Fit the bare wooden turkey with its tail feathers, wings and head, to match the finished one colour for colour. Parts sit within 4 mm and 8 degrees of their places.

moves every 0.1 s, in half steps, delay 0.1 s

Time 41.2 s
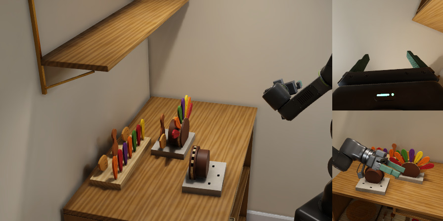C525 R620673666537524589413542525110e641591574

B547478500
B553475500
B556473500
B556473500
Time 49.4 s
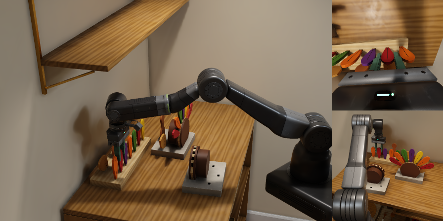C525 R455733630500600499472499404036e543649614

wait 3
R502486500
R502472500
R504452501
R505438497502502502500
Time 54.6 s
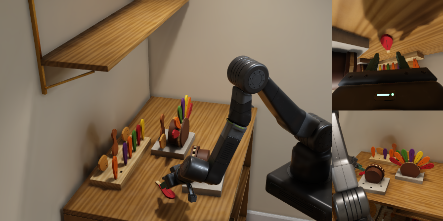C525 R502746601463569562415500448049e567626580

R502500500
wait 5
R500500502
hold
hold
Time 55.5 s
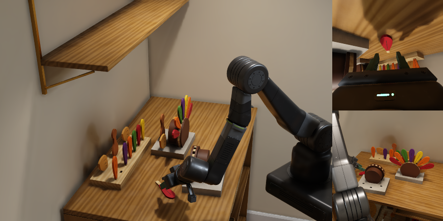C525 R502746601463570561414500448049e566626579

R502498502
hold
R502504500
R502512500
R502520500
R502524500
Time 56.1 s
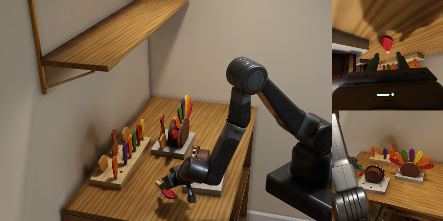C525 R502748601463570561414500448049e565628579

R502528498498498500500
R502530500
R502524502
R502516500500500500500
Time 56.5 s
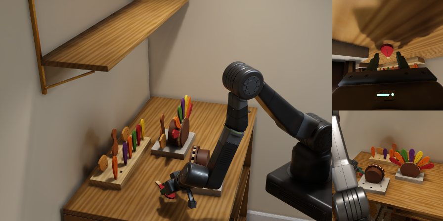C525 R502754601463570561415500448049e562632578

R502510500
hold
hold
R502500500500500500460
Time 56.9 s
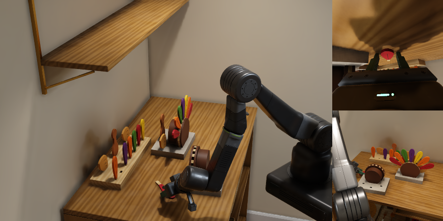C525 R502756601463570561415500448049e561633578

R502500500500500500460
R502500500500500500460
hold
R502500500500500500460
R500500502500500500490
R500500502500500500490
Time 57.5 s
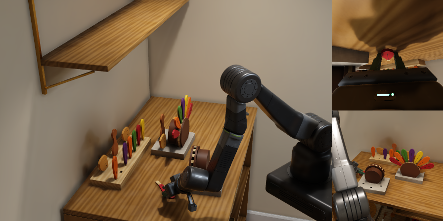C525 R502756601462570561415500448036e561633578

R502500502500500500490
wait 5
R502488502
R502476502
R502458500
R502446498497502504500
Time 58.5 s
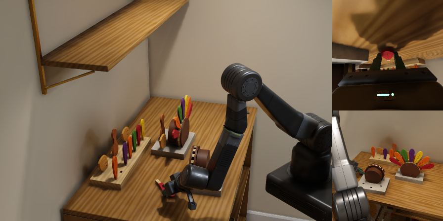C525 R503752601463570561415500448036e564629579

R503442494493510515500
R504446491489520528500
R505454487485524536500
R506462487484524540500
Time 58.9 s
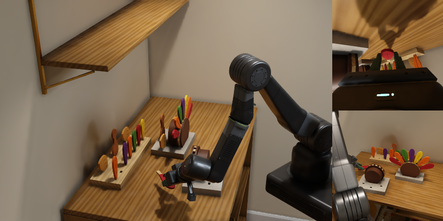C525 R503741600459568560411484457036e571622580

R509466485484524540500
R509470483485524538500
R510470481484526540500
R512470482484526540500
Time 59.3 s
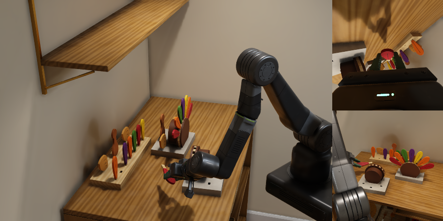C525 R505733595450561562415451479036e575619578

R512470482484524540500
R513472482483524537500
R513472482483524537500
R516474481484526540500
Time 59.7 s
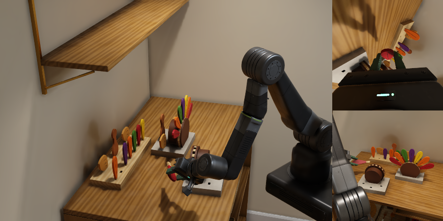C525 R507728592445554564429430498036e579617576

R516474481484526540500
R516476481485524538500
R518476481485524538500
R520476481484526540500
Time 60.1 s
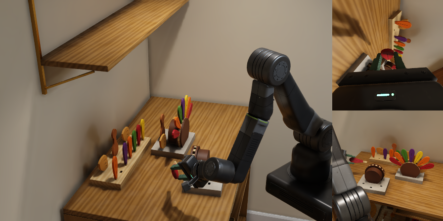C525 R510722587443546568453414519036e582617571

R521478484482526539500
R523480484485524538500
R527482487485524538500
R530486493485522536500
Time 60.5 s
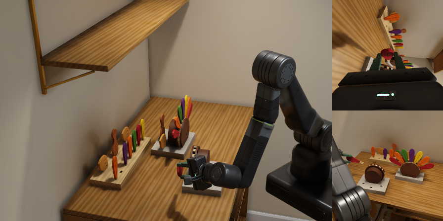C525 R515718583444537574485408535036e585618566

R529496509488520530500
R526506525490516522500
R518512532494510513500
R513514531497504506500
